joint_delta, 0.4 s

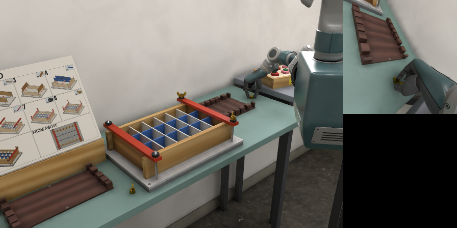R joints 121 126 -114 73 103 -65 -59, 203 -689 -6, 0 0 -100, 100 3 0, 5, tips 15 32 125, 15 60 126, 6 43 75, -10 41 66, -21 39 59. Torso joints 639. Base. Camera 275 926 660, 18 -88 -43, -98 -19 -3

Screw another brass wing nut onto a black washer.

R500500499499500500500495t500504499i500494498m500500495r500500496l500500498 B500500500
